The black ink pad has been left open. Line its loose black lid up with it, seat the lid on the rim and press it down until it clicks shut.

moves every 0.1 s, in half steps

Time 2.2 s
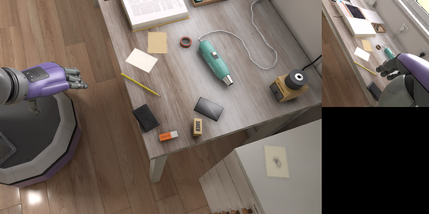C565 R448636317500600500566500575093t515490622i521603619m504605623r487605619l472601598e413588310

R499498502
Rm500499500
Ri498500500m500485501r500493502l500498501
Ri496500500m500461494r500464501l501481507
Ri495500500m501442477r501442485l504457503
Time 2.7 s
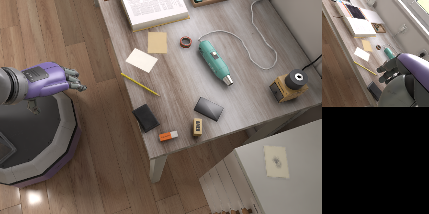C565 R447636317500600500566500575085t515490622i518603619m504578621r487583623l472590603e413588310

Rm502449466r503439464l509440482
Rm502471471r504462462l509452467
Rr503484472
Rm501497493r501496490l503493484
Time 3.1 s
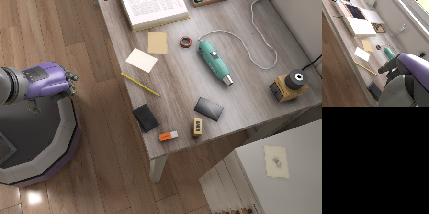C565 R447636317500600500566500575065t515490622i516603619m506537589r491532582l481534574e413588310

Rm500499497r500499494
R513502501496498498500t500504500i499497501l501499498
R530502500493498497500t500508500i499494502
R553506499490496493500t500510500i499491503
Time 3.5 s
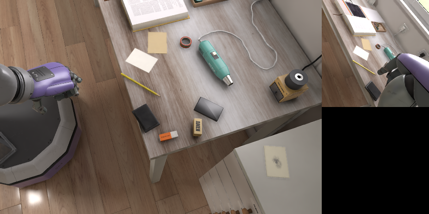C565 R451637317501600497566501575057t515496622i515599620m506537587r491532579l482532571e415588311

R571512499487494490500t500510499i500490502
R589522502482492486500t500510496i500490497
R602530506479490484500t500507497i500493498l501500500
R609536511479490484500t500507501i500494501m500499498r500499497l501500498
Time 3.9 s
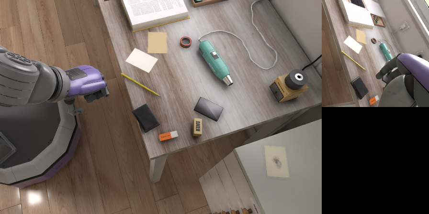C565 R469641317510598486561505579040t515507619i515587619m506537587r491532579l482532571e427591313

R609542516479490482500t500498502i500500499m500499500r500500499l501500500
R609546520479490482500t500500497i500499496
R605550525482490481500t500501499i501500500m500500501
R603552528482490481500t500506500i500495500m500500498r500499497l501500498
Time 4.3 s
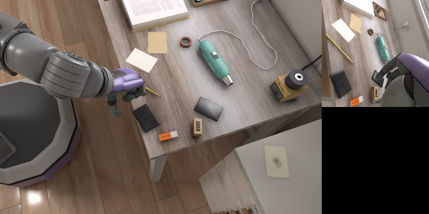C565 R491651320522594475557509582038t515508619i515586619m506536587r491532578l482532570e443598319

R602556532482490481500t500501497i500500498m500501500r500500499l500501500
R600558536484492482500t500500501i500499499
R597558539485492480500t500503501i500497500m500499498r500499498l501500499
R593560541485492480500t500498498i500502498m500500501r500500501l501500501
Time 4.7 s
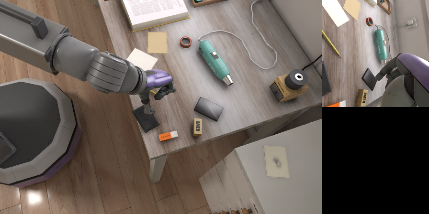C565 R511662326534588467553511584033t515511620i515583618m506536585r491531577l482532569e457609327

R592562543487492481500t499499500i500501500m500500501r500499500
R589564546488492482500t499497500i500503500r500500501
R587566550488490482500t500498501i500502502
R580564551488492482500t500498500i500503501
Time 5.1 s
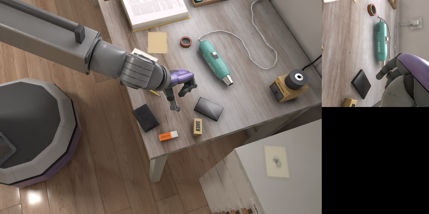C565 R529674335546581462549513586038t515508619i515586618m506536587r491531578l482532570e470622335

R570560549489492484500t499498500i500503501
R557550543490494487500
R548540534494496489500
R529526524497498492500
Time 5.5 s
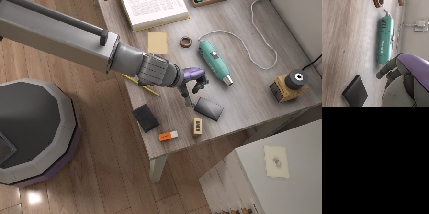C565 R540684343553574459548514587041t514507619i515589619m506536587r491531578l482532570e479633343

R512510512498498495500
hold
hold
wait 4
R497496501
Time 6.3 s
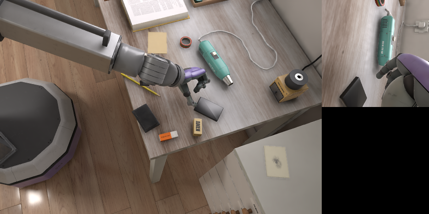C565 R541684344554573459547513587041t514507620i515589619m506536587r491531578l482532570e480635344

hold
hold
hold
R511506496
R523514493
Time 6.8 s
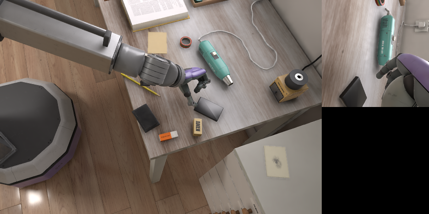C565 R542685343554573459547513587041t514507620i515589619m506536587r491531578l482532570e480635344

R534522489
R536524488
R534530487
R530534487
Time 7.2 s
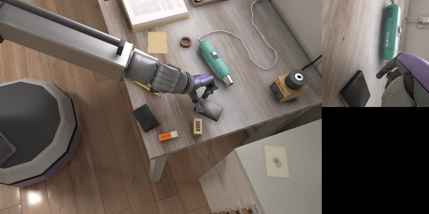C565 R549691341554573459547514587041t514507620i515589619m506536587r491531578l482532570e487640342

R520534489500498500500
R512530492
R504524495
R501516498
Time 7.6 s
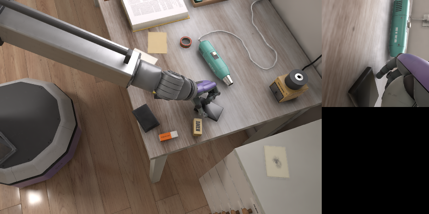C565 R552696339555574460546513588041t514507620i515589619m506536587r491531578l482532570e491646340

hold
R499504502
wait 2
Ri502500500
R501504498t501502495i501497495
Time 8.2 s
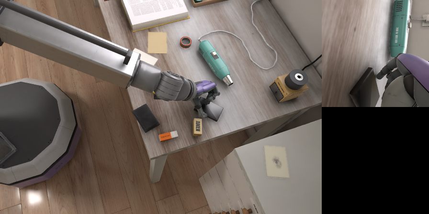C565 R552697339555573460546513588040t514507619i514588619m506536587r491531578l482532570e491647340

R503506499t501505490i501494490
R505508498t502509488i503490487
R505506498t502511491i503489491
R504504500t502511494i502490496
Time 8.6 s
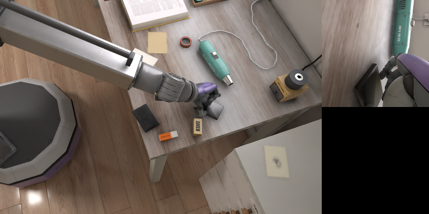C565 R553698339555574460546513588028t516515608i516581606m506536587r491531578l482532570e492648339

R504504500t500501500i500498501
R504506500t499502500i500495500m500499497r500499497l501500498
Rt500504500i501492499m500498496r500499496l501499496
Rm500498496r500499496l502499496
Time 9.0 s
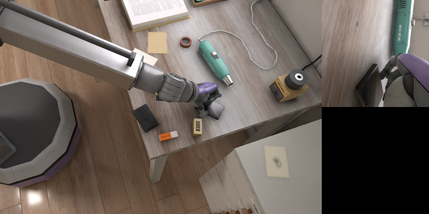C565 R553699339555573460546513588028t515515608i516580607m506535584r491530576l482531567e493648339

Rm500498496r500499496l502499496
R500504500m501498496r500499496l502500496
Rm501499496r500499496l501499496
R500496500t502506499m500499496r500499496l501499496
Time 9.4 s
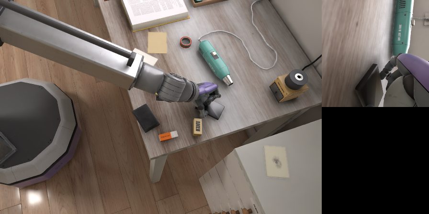C565 R553699339555573460547513588027t515515608i516580607m507533579r492529572l484530562e493648339

R498486499m500499496r500499496l500499496
R493470497500502500500m500499496r500499496
R482458496500506500500m500499496r500499496l500501498
R463452495500510500500t500506499m500500496r500500496
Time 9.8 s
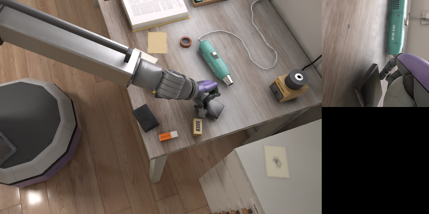C565 R551693338553574459549513586026t516514608i516580607m507532574r492528568l483530558e491644340

R443456490500514500500
R423460486500520500500
R407468483500526500500m500500497r500500497l500500499
R397476481500528500500
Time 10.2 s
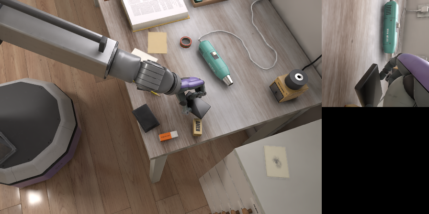C565 R536686335547574452560513579026t516514608i516580607m507532571r492528566l483531557e477637342

R391484480499530502500
R391492480499530502500
R391498480498530499500
R397506481498528499500
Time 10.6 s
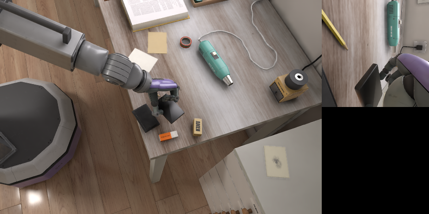C565 R515685331537574443574513566026t516514608i516579607m507532570r492528565l483531556e457635345

R409510484499526502500
R426516485499522502500
R439520488499516502500
R458526492500512500500
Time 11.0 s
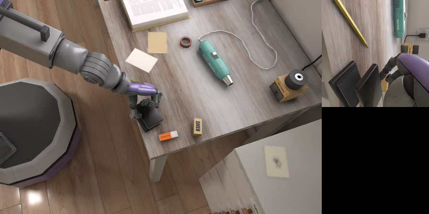C565 R500689328529574439582513555026t516514608i516579607m507532570r492528565l483531556e443637347

R476524496
R490518498
hold
R498500499499500502500
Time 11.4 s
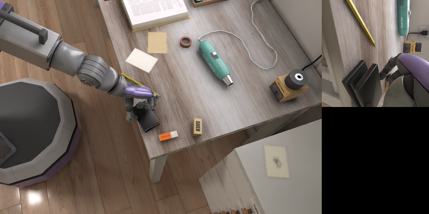C565 R498692327528574438583513553026t516514608i516579607m507532570r492528565l483531556e440640348

hold
hold
hold
R503504503496500498500
R506510507495498498500
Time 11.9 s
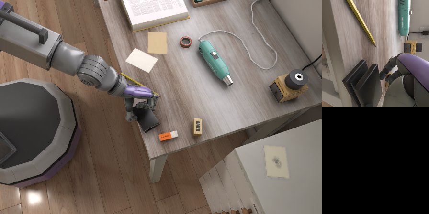C565 R498692327527573438583514553026t516514608i516579607m507532570r492528565l483531556e441640348

R506514507
R503516503
R499514502
R497512501
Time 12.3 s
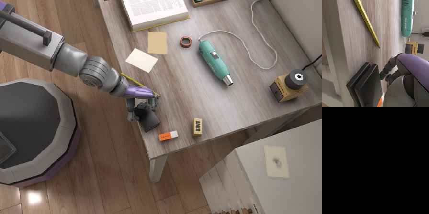C565 R499695328529572437583514554026t516514608i516579607m507532570r492528565l483531556e441643349

hold
Rt499505499i500496499
Rt500502500i500498500r500500499
Rt500500501i500500501r499500500
Rt500499501i500501501r499500500
Rt501498502i500501502r501500500
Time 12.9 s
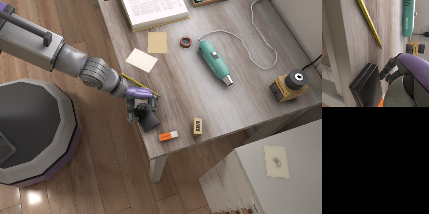C565 R499696328529572437583514554028t516513610i516581608m507532570r492528565l483531556e441643349

Rt501498503i500501503r501500500
Rt501497505i500503505
Rt500498504i500503505
Rt500498503
Ri500502502m500500504r499500502l500500502
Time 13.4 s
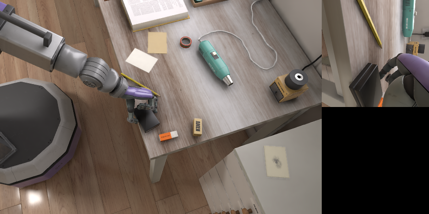C565 R499696328529572437583514554033t516510615i516584614m507532570r492528566l483531556e441643349

R499498502t499500500m500502509r499501505l500500508
R498496504t499500500m500502509r500501505l499500506
R498494504m500503509l499501509
R498494505m499503508r500501503
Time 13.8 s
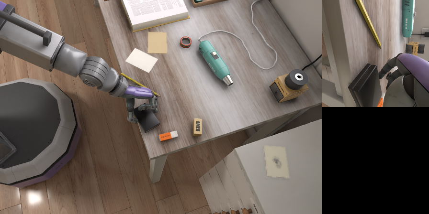C565 R499695328529572437583514554035t515510615i516586615m507534581r492529571l482531565e441643349

R498492505m499502507
R497488501505502493500r499501503
R499484497510502487500r499501503l500501502
R499484493514502484500r500501503l501501502
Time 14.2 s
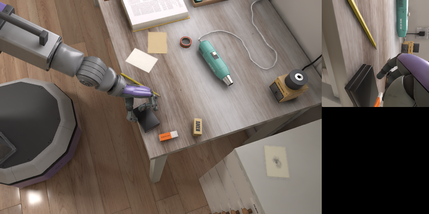C565 R499693329532573439584508554036t515510615i516586615m506536586r491531576l481532568e439642349

R499486493514502484500t500501497i500498497r500501503l501501503
R499492493509500489500t500505492i500495492
R500500496t501508492i501492491
R502504495t501510493i501491494
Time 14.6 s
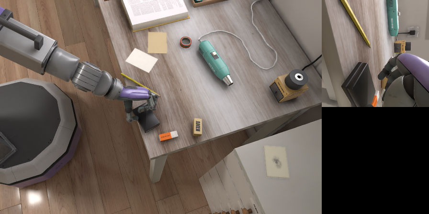C565 R499692327536574443584500554026t516516607i516579607m506536586r491531578l482532570e437643346

R502506495t501510495i501490497l500500501
R502504496t500501500i500499499r500500499l501500500
R502504496t501505499i501494498m501499497r500499496l501500497
Rt500502499i500497500m500500501r500500499l500500501
